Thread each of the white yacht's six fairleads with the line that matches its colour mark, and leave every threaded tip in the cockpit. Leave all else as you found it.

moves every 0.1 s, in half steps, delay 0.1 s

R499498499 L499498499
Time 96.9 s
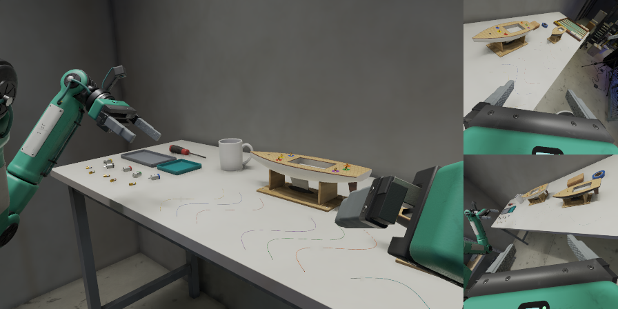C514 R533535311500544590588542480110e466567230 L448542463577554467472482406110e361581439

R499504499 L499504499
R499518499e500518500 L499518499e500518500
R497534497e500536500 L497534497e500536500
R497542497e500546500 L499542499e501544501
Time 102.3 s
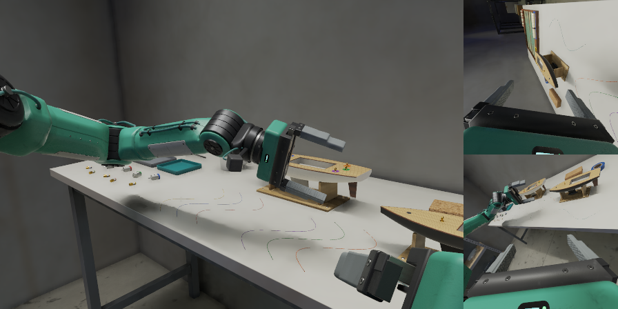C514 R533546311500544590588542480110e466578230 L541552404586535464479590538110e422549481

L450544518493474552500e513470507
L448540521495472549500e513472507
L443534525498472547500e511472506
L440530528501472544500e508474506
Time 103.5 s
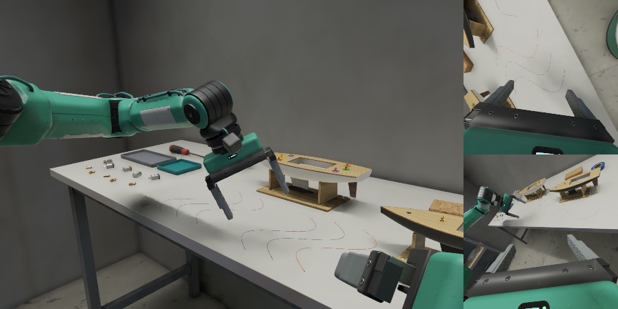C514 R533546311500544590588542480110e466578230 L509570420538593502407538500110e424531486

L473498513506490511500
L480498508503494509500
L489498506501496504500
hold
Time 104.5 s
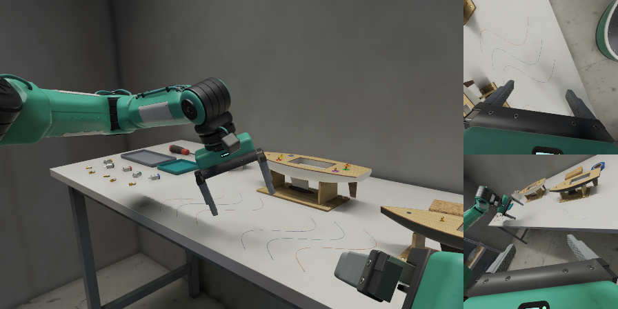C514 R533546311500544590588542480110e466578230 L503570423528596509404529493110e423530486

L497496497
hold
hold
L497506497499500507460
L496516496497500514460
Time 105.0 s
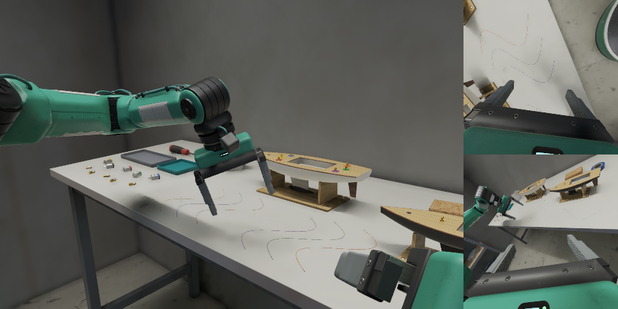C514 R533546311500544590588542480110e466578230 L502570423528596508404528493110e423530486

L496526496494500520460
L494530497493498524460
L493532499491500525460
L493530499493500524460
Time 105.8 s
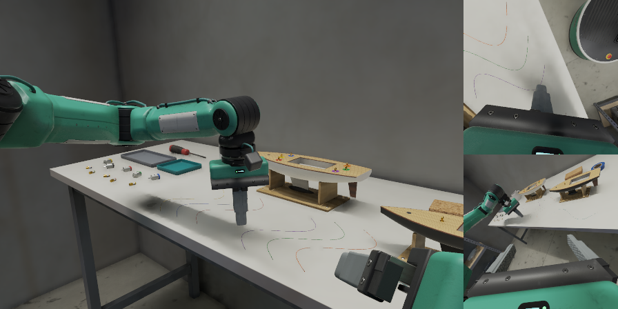C514 R533546311500544590588542480110e466578230 L501581422500600500400500492000e430536483

hold
L499498499
hold
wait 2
L499512490501500499500
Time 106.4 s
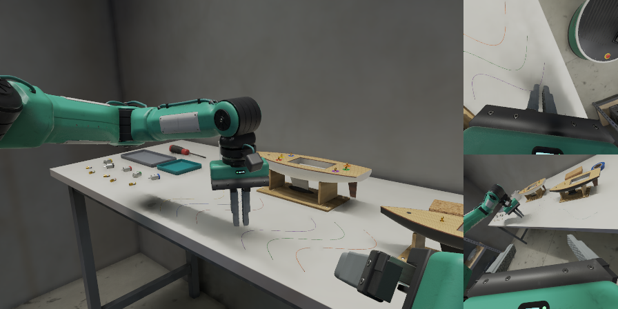C514 R533546311500544590588542480110e466578230 L501581422499600500400499492008e430537482

L499524482504500499500e516514490
L499530479507502499500e520516489
L500524483
L497520489503500500500
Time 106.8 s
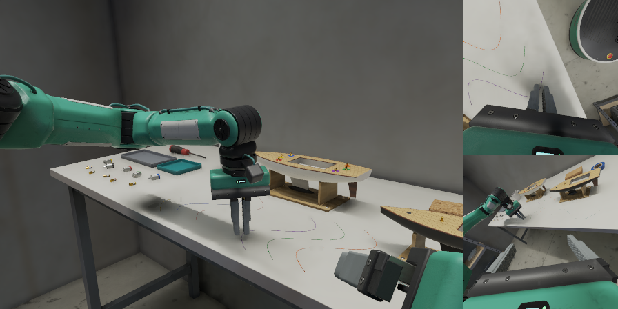C514 R533546311500544590588542480110e466578230 L501585420500600503400500493008e432539481

L499514496
L499506499
hold
R499500499
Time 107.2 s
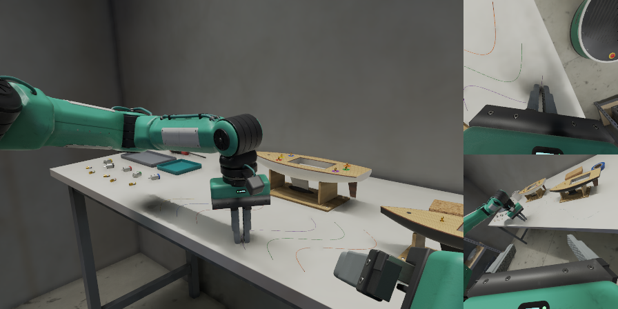C514 R533546311500544590588542480110e466578230 L501588418500600504400500493008e433540480

hold
hold
L499504499492500500500
L499504499484500498500
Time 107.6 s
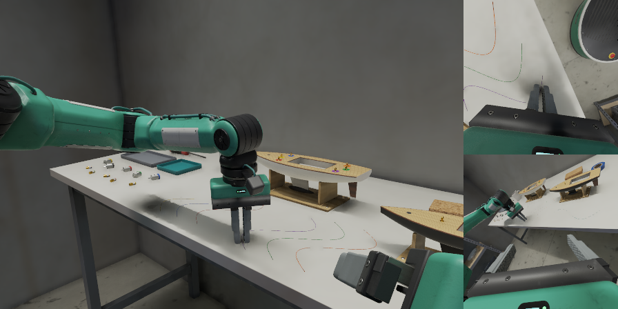C514 R533546311500544590588542480110e466578230 L501588418500600504400500493008e433540480

L499502499489500497500
L499502499496500499500
hold
hold
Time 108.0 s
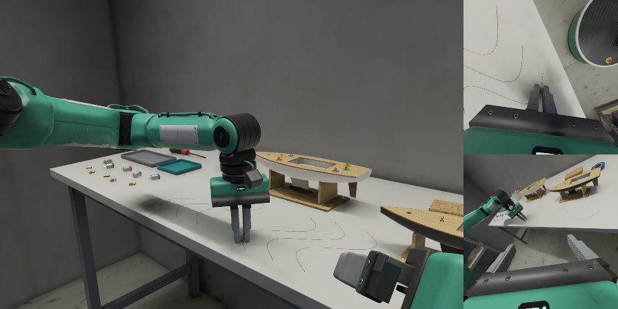C514 R533546311500544590588542480110e466578230 L501588418500600497400500493008e430539482

L499502499503500500500
L499500499506500500497
hold
hold
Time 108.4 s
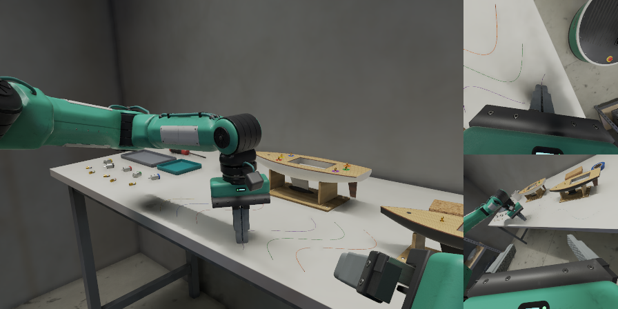C514 R533546311500544590588542480110e466578230 L501588418500600499400500493001e431539481

hold
hold
hold
hold
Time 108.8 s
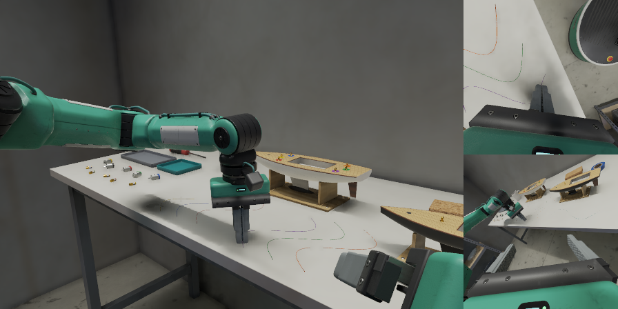C514 R533546311500544590588542480110e466578230 L501588418500600499400500493001e431539481

hold
hold
hold
hold
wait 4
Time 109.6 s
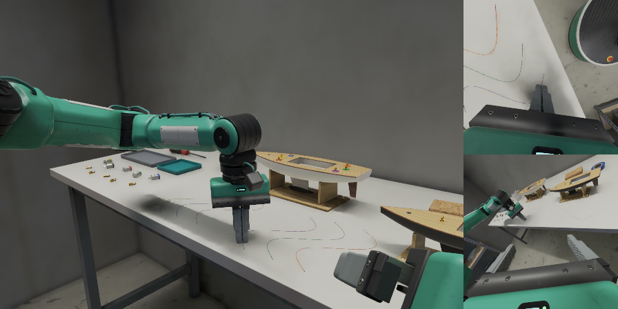C514 R533546311500544590588542480110e466578230 L501588418500600499400500493001e431539481

hold
hold
hold
L501478501
L508454506501498496500
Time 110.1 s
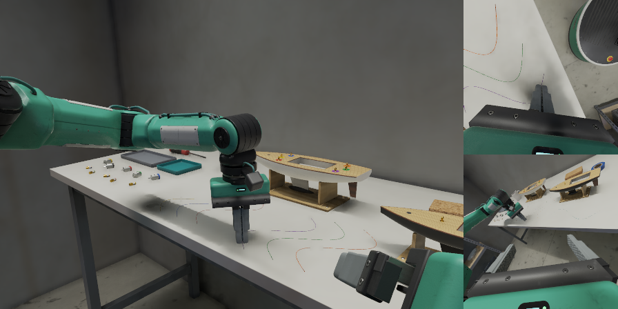C514 R533546311500544590588542480110e466578230 L501588418500600499400500493001e431539481

L525430517501496490500
L538416527504492487500
L545406531503490486500
L548406531504490484500
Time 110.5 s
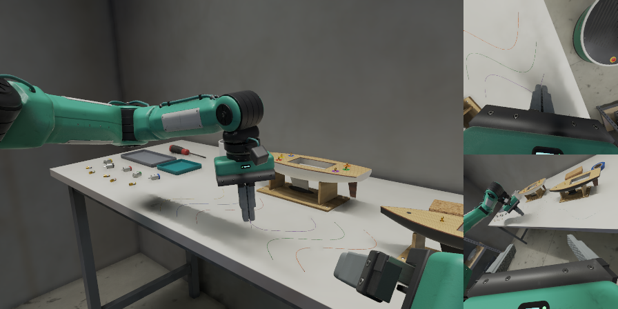C514 R533546311500544590588542480110e466578230 L506575422506600501401506490001e433536482

L546406533504492484500
L545406531503492483500
L544404530503490483500e527478493
L539406529503490483500e528476492
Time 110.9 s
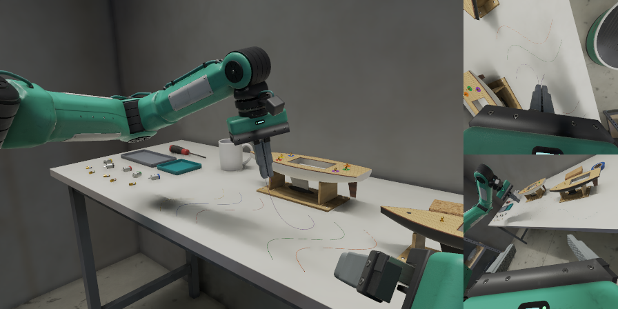C514 R533546311500544590588542480110e466578230 L517556429517598504403517483001e437532481

L535404527504490482500e530472490
L531404526504488482500e523464495
L527404527504486482500e518464496
L524406530504482482500e514458497
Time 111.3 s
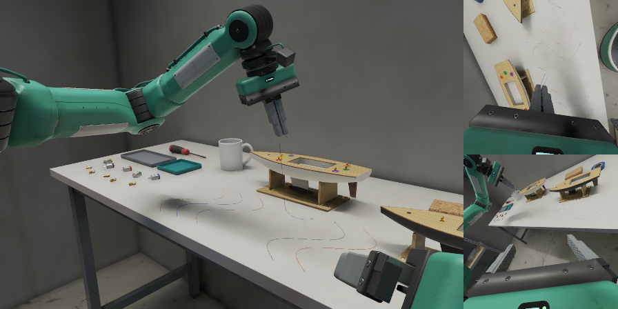C514 R533546311500544590588542480110e466578230 L525535435529595508408530476001e442526480

L522410537503480486500e516456496
L522410545500478489500e517454494
L525420557499476493500e517458494
Re503500500 L526432564496474496500e520466489
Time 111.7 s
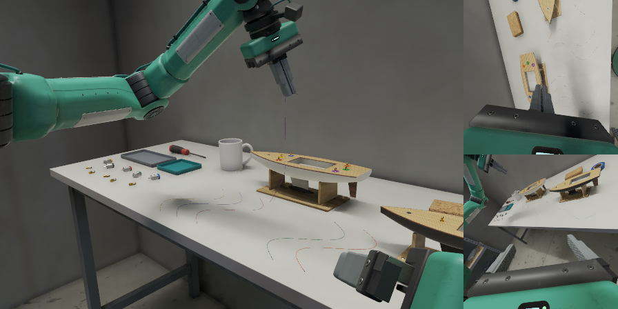C514 R533546311500544590588542480110e465577230 L531516444537592514416539464001e445516479

L528448571494474497500
L528464577494474497500
L528476574497474497500
L525482571499476496500
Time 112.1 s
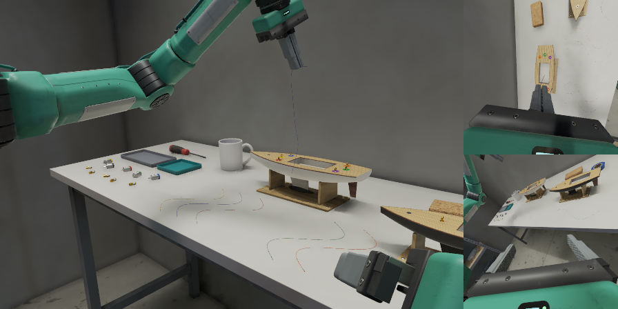C514 R533546311500544590588542480110e466577229 L537505459536592517425539447001e448511477

L521488558499484496500
L515494547500488497500
L511500534
L508506523
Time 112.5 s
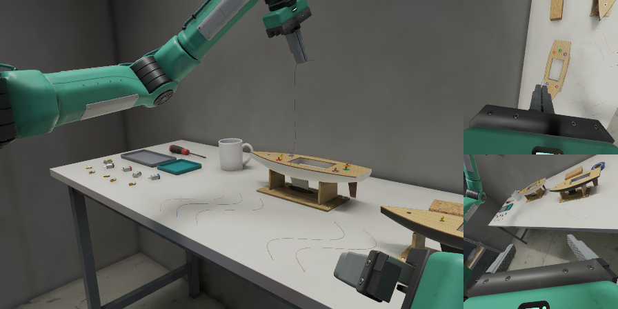C514 R533546311500544590588542480110e466577229 L542503472534592520434539436001e450509476

L504516513
L500524506
L497524500e491506506
L497520497
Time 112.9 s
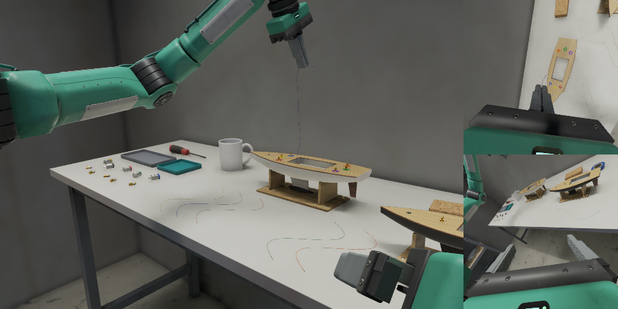C514 R533546311500544590588542480110e465577229 L544506476535591521434540436001e450511477

hold
hold
hold
hold
